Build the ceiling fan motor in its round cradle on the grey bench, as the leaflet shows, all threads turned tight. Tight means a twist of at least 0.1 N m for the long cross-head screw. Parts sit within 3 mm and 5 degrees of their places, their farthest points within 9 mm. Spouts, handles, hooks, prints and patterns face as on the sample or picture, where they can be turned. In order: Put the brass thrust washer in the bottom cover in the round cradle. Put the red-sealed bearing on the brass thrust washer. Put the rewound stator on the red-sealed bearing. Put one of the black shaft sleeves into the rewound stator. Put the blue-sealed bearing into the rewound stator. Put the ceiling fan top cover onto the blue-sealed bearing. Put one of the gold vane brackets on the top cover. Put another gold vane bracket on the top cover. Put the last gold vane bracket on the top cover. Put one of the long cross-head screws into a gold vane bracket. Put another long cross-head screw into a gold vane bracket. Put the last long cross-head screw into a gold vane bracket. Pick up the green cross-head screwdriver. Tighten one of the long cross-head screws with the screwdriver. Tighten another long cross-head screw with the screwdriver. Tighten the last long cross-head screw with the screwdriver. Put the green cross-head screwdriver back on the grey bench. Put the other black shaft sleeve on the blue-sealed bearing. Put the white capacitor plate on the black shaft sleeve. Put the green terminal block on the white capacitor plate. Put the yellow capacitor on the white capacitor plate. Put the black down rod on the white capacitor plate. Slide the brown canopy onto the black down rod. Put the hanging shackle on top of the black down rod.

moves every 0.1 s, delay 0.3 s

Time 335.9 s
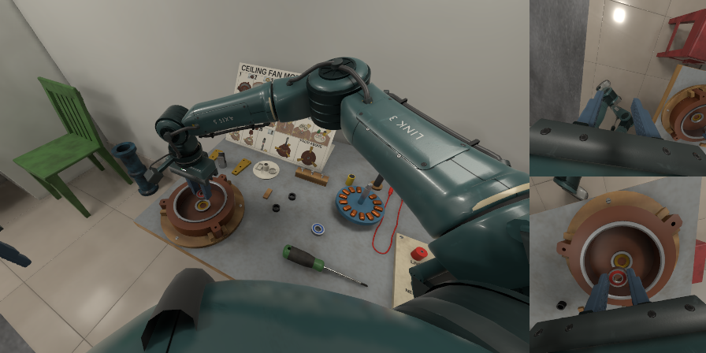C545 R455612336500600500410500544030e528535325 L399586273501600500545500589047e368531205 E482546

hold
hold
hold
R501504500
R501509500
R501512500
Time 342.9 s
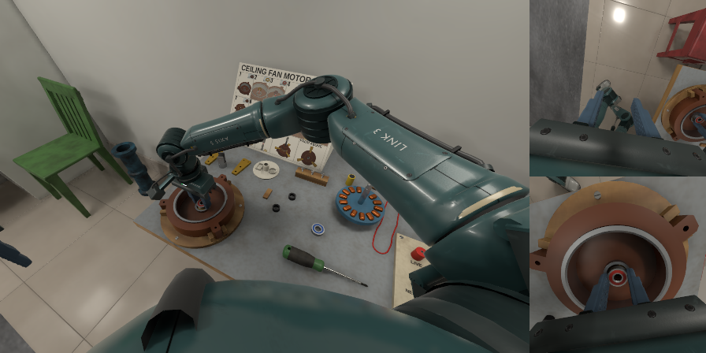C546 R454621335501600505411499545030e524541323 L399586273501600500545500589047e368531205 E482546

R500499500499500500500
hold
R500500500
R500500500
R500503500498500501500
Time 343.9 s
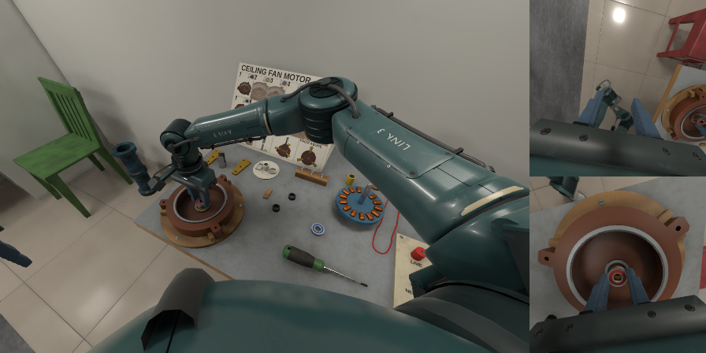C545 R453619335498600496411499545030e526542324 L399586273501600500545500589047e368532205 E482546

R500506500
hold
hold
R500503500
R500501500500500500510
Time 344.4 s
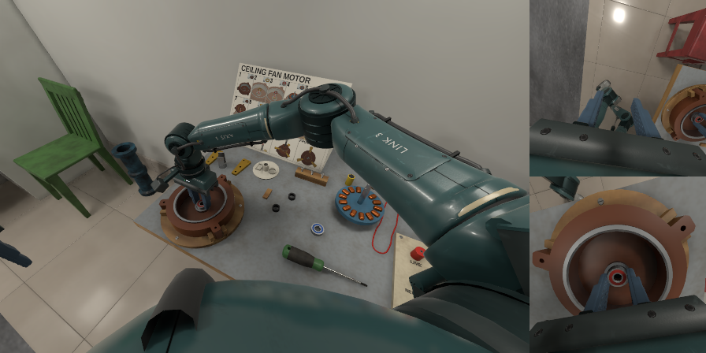C545 R453621335496600495411499545030e526544324 L399586273501600500545500589047e368532205 E482546

R500500500500500500509
hold
hold
R500499500
R500495500501500499500
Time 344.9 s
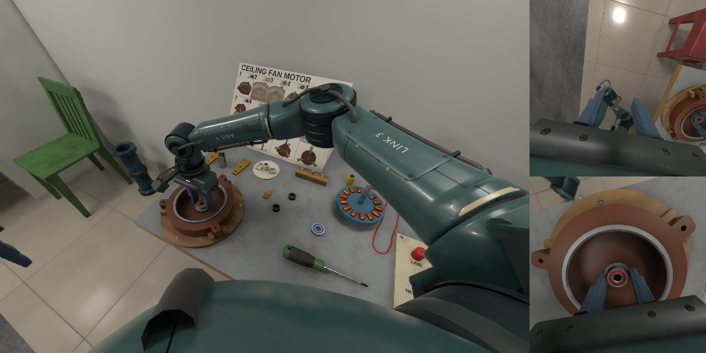C545 R453621335496600494411499545039e527544324 L399586273501600500545500589047e368532205 E482546

R500491500501500499479
R499492500503500498500
R500496500504500498500
hold
R500501500501500499500
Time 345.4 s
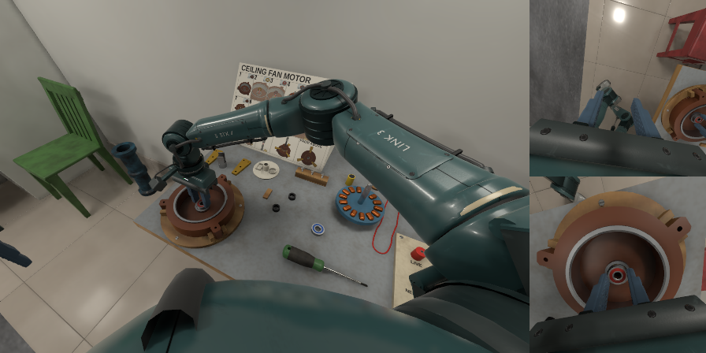C545 R453619335497600496411499545026e526543324 L399586273501600500545500589047e368532205 E482546

R500505500
R500509500
R500511500
R500513500
R500517501
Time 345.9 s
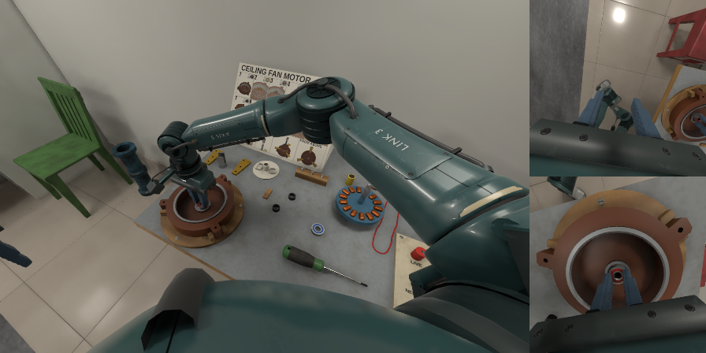C545 R453620335499600499410500545018e525541324 L399586273501600500545500589047e368531205 E482546

R501520501
R501520501
hold
hold
R501509501
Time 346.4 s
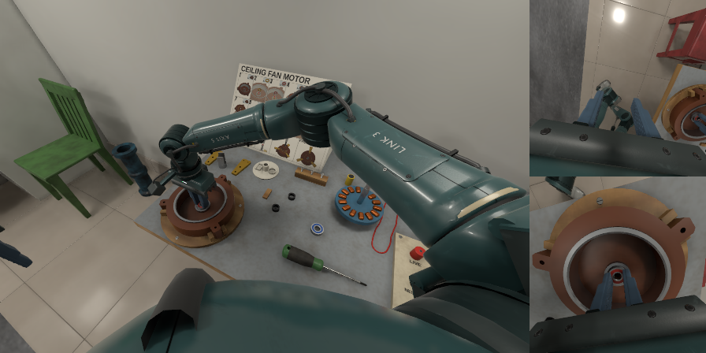C545 R453621336499600499411499545018e524543324 L398586274500600500545500589047e368532206 E482546

R501498501
R503482500
R507466500500500500512
R518465499
R530475499
R542484500
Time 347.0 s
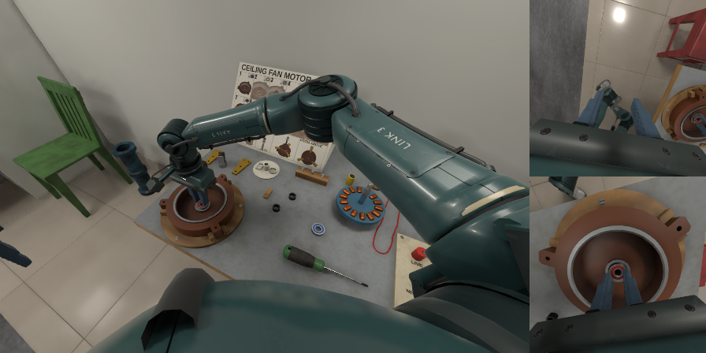C545 R455613335499600499410500545024e527538324 L399586273501600500545500589047e368531205 E482546

R549488499e548485507
R553490499e553484503
R553491499
R552491499
R553491499
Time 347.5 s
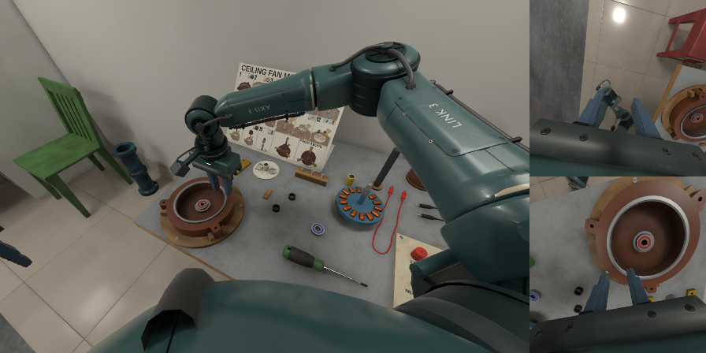C545 R473605335499600500410499544030e544531328 L399586273501600500545500589047e368532205 E482546

R553491499
R552491499
R552490499
R552491499499501500500e550497478
R552490499
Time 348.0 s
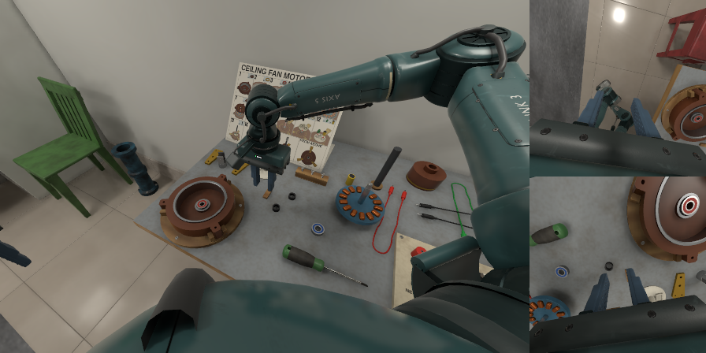C545 R501599335499600500410499544030e572526325 L399586273501600500545500589047e368531205 E482546

R552490499
R551491499
R552491500
R552491499
R551490500
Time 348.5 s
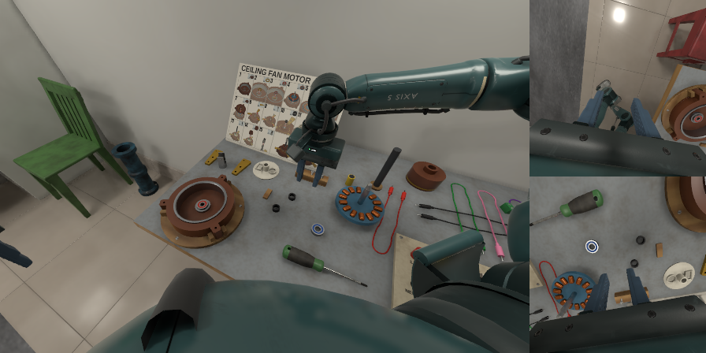C545 R529594335499600500411499545030e598527313 L399587273501600500545500589047e368532205 E482546

R551491500500500500500
R548492500
R541499499
R530507500
R517512500
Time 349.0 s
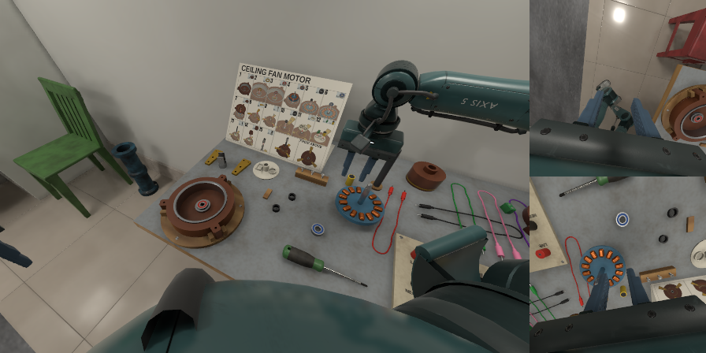C545 R557589335499600500411499545030e618534294 L399587273501600500545500589047e368532205 E482546

R507513500
R502509500
hold
hold
hold
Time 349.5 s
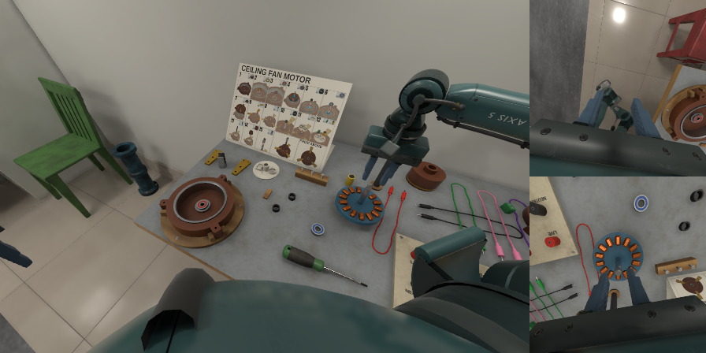C545 R568594335499600500411500545030e624539283 L399587273501600500545500589047e368532205 E482546

R500507502
R501515503501500499500
R501523502
R500527500
R500530500
R500530500
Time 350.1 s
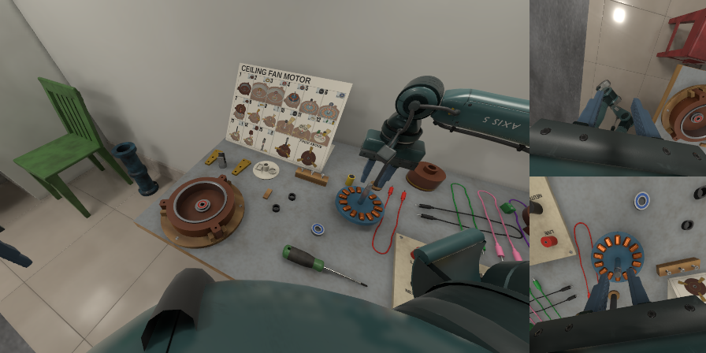C545 R568597335500600500411500545030e624539284 L399587273501600500545500589047e368532205 E482546

R500528500
R500525500
R500518500
R500511500
R500505500
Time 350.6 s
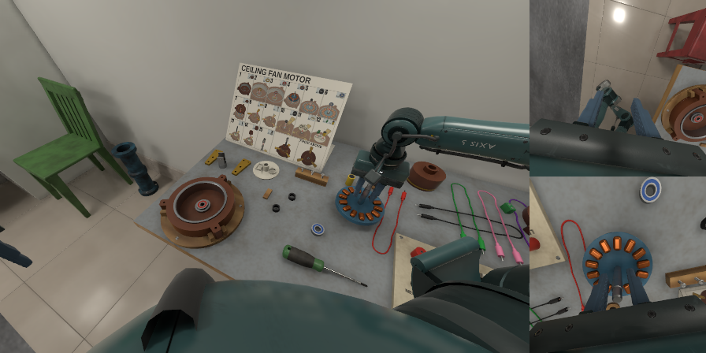C545 R568612335500600501411500545030e623540286 L399587273501600500545500589047e368532205 E482546

hold
hold
R500500500500500500470
hold
hold
hold
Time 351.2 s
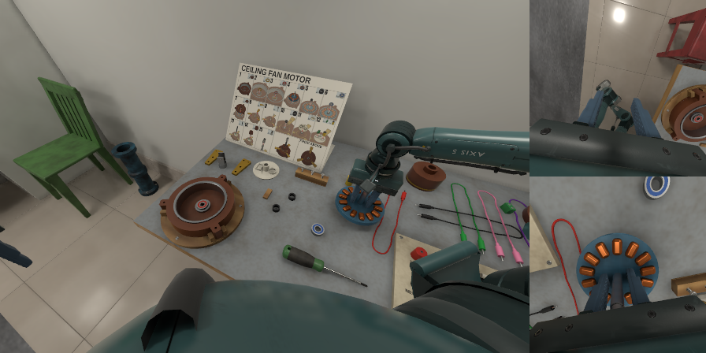C545 R568618336500600501411500545030e622541287 L399587273501600500545500589047e368532205 E482546

hold
hold
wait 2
R500492500
R498483500
R489476501
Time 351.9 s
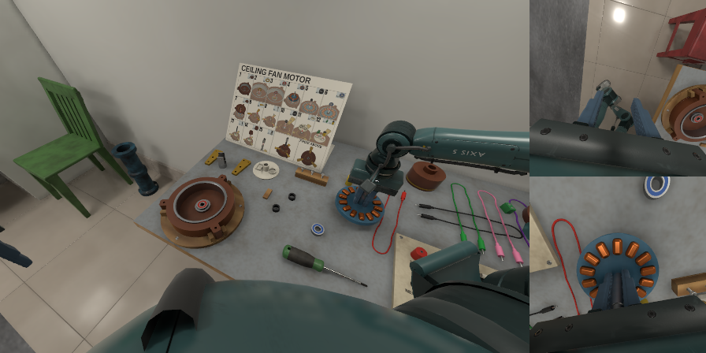C545 R568618336500600501411500545015e622541287 L399587273501600500545500589047e368532205 E482546

R478472500e493490513 Le501500500
R463478501
R452485502
R446492500
R445492500
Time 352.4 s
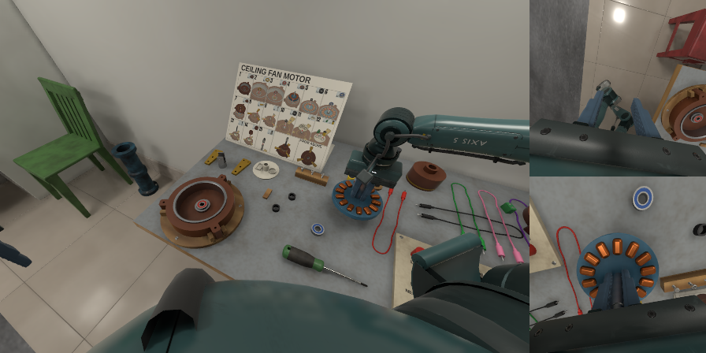C546 R562609335500600500411500546015e621539288 L399586273501600500545500589047e368531205 E482546

R445492500
R446492501e458488535
R447492501e456487531
R446492501
R446491500
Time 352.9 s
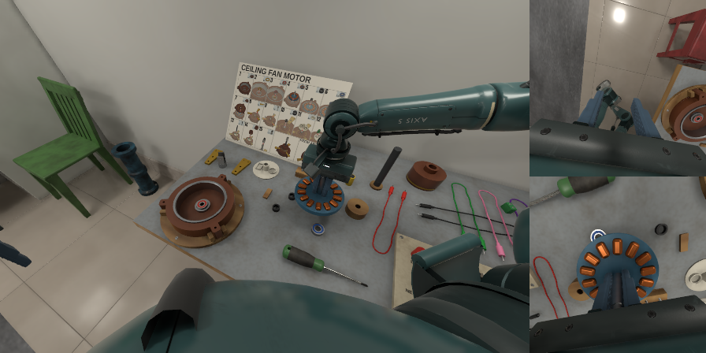C546 R531606335500600500411500545015e600531312 L399586273501600500545500589047e368531205 E482546

R446491500
R447492500
R446491501e447497514
R446491500e447497510
R445492500e448498506
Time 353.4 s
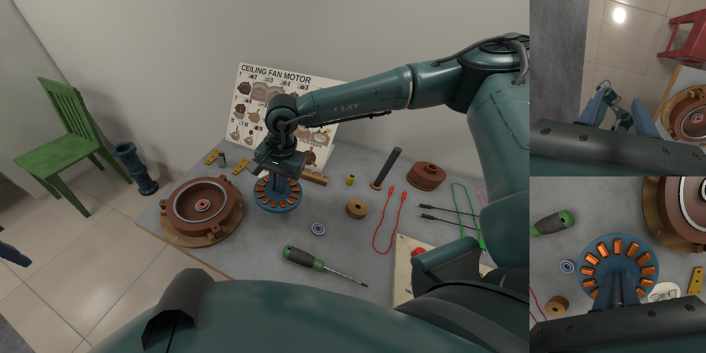C546 R502604335500600500411500545015e574528325 L399586273501600500545500589047e368531205 E482546

R446493500e448502503
R446493501e448502499
R447495500e448505496
R449497500e450508493 L500500499
R457503501e457510492
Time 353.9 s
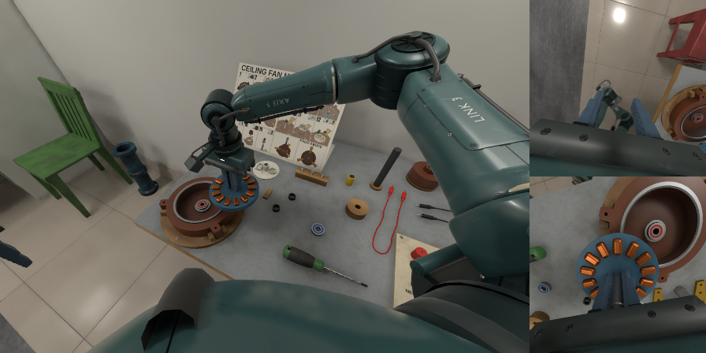C546 R476602335500600499411500545015e552528328 L399587273501600500545500589047e368531205 E482546

R469510501e467510492
R484513501e481509495
R494511501e492508498
R500505502e498503500
hold
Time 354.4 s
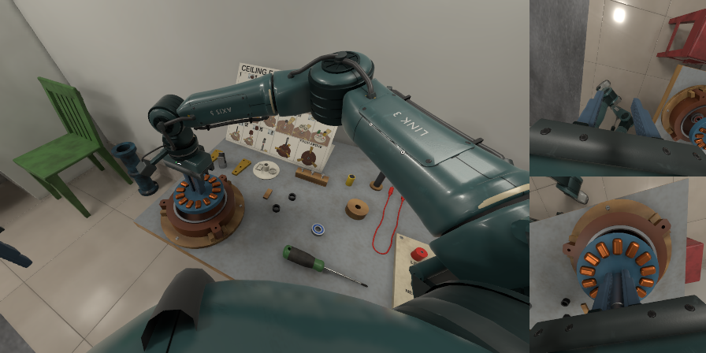C546 R454606334499600499411500545015e528533324 L399587273501600500545500589047e368531205 E482546

hold
hold
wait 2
R501495500
hold
hold
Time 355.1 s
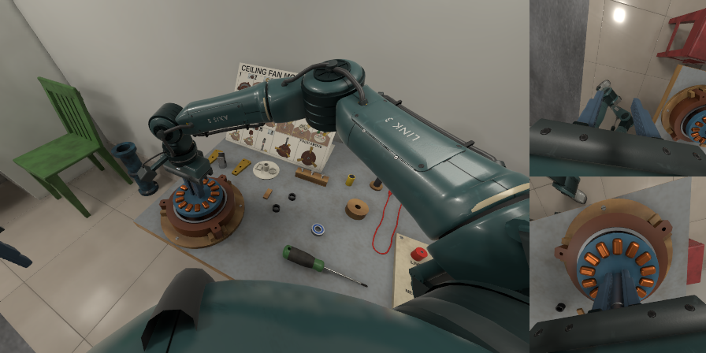C546 R453609335499600499411500545015e526536324 L399587273501600500545500589047e368531205 E482546

hold
R501500499
R501505499
R501509499
R500508500
R500508500
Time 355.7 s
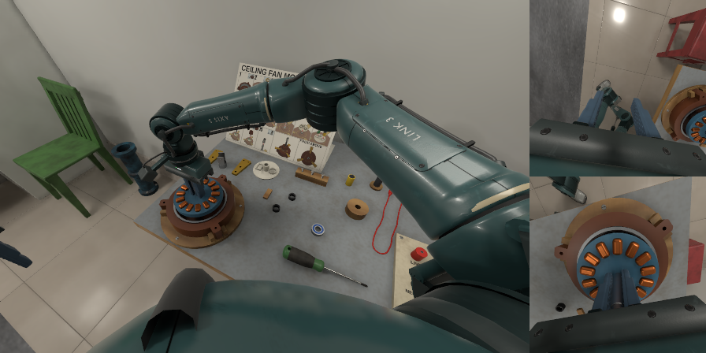C546 R453610335499600499411500545015e526536324 L399587273501600500545500589047e368531205 E482546

R500507500
hold
R500502500
hold
hold
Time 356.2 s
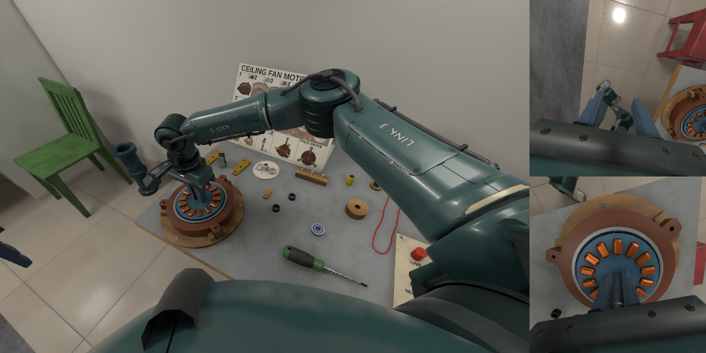C545 R453615335499600500411499545015e526539324 L399587273501600500545500589047e368531205 E482546

R500506500
R500511500
R501514500
R501516500
R501515500
R501513500
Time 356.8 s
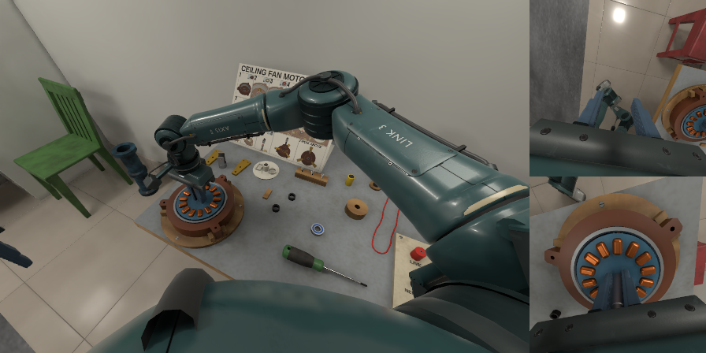C545 R453616335499600500411499545015e525539324 L398587273501600500545500589047e368531205 E482546

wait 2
R501507500
R501502500
R501498499
R501495499
R501494500
hold
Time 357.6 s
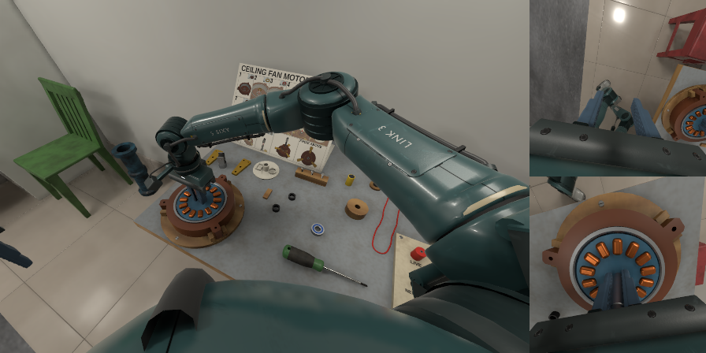C545 R453616335499600500411499545015e526540324 L399587273501600500545500589047e368531205 E482546

hold
R501497499499500500510
R501497499500500500507
hold
R500501500
R499496500
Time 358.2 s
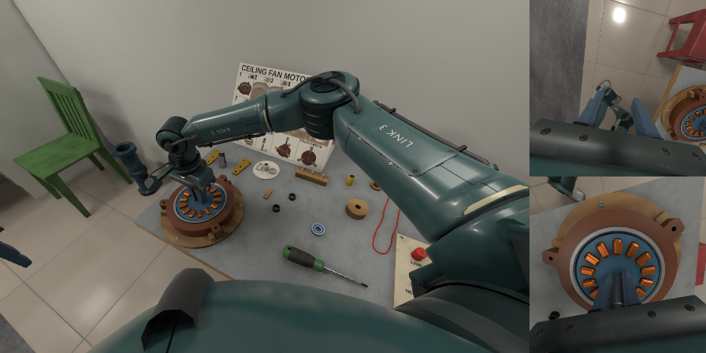C546 R453616335499600500411499545017e526540324 L399587273501600500545500589047e368531205 E482546

R500485500
R500471500
R500461500
R500457500
R502458500
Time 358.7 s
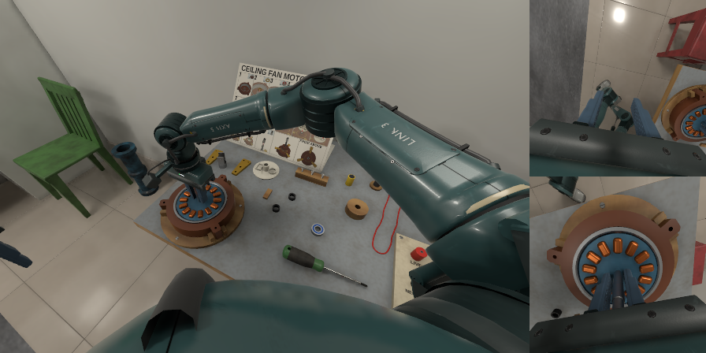C545 R453613335499600500411499545022e526538324 L399587273501600500545500589047e368531205 E482546

R510466501499501500511
R523478503499503500500e522484504
R536492507500504500500e534487506
R546505509500505500500
R551515509500505499500
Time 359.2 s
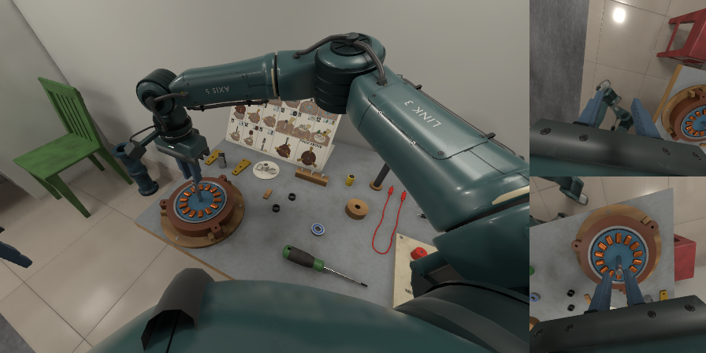C545 R455592335499600499411499546025e530527324 L399587273501600500545500589047e368531205 E482546

R550521509500506499500
R549524509500506500500
R549524509499505500500
R550523509499505500500
R549522509500505500500
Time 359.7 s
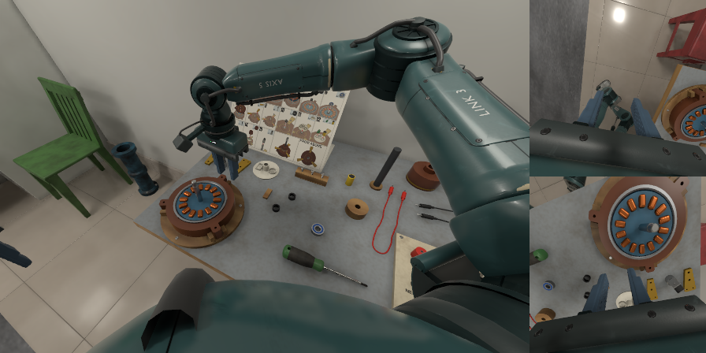C545 R478595340499600500415499553033e552525327 L399586273501600500545500589047e368531205 E482546

R549522508500506499500
R549522508500506499500e536507490
R546523508500505500500e533507489
R537525507500504500500
R526526505
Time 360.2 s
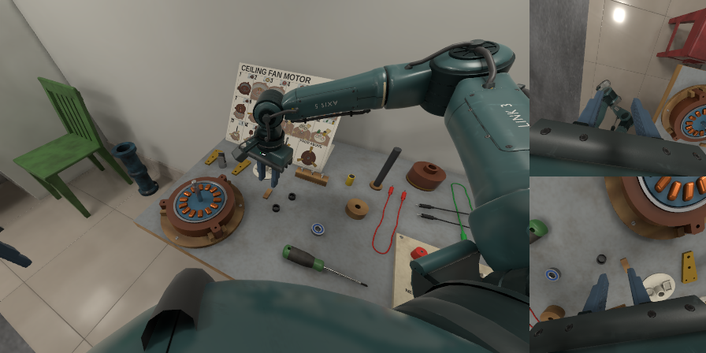C545 R504607345499600500421499562033e575531325 L399586273501600500545500589047e368531205 E482546

R512521503
R504513501
R500506500
hold
hold
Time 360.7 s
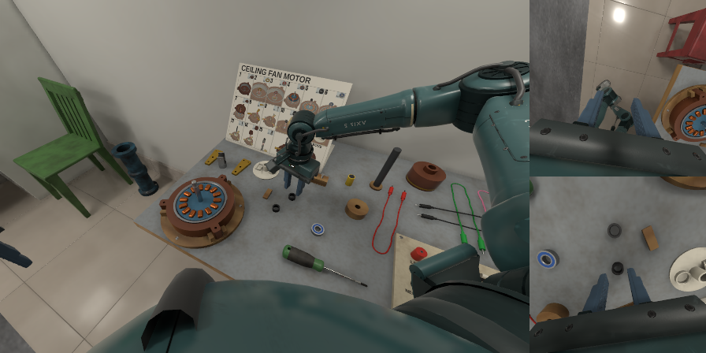C545 R521620348499600500425499566033e586536321 L399587273501600500545500589047e368531205 E482546

hold
hold
hold
R499500500
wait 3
R500508500
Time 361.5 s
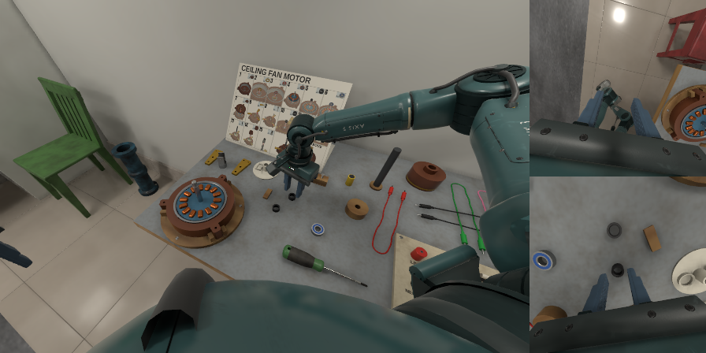C545 R521621348499600500425500566033e586537322 L399587273501600500545500589047e368531205 E482546

R500516500
R501517500
R501512500
R500506500
hold
hold
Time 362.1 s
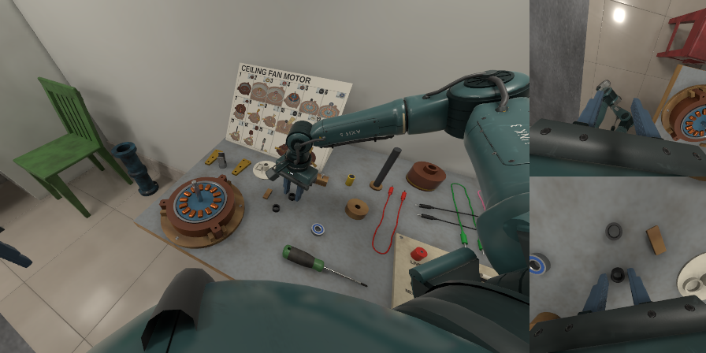C545 R521626348500600500425500566033e585539322 L399587273501600500545500589047e368531205 E482546

R500500500500500500468
hold
hold
hold
hold
